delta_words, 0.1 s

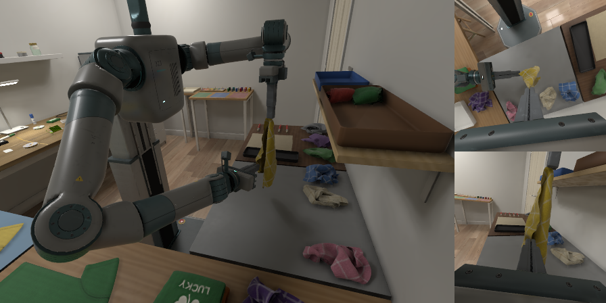R 84 440 708, 55 25 80, 83 0 -56, 2. L 144 249 752, -1 100 -5, 50 5 87, 1. Camera 1377, -2 46 89, 100 5 0

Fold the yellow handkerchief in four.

R up 6 near 16 ccw 5 close 2 L right 1 down 1 near 2 tipnear 1 ccw 11 tipleft 1 close 1
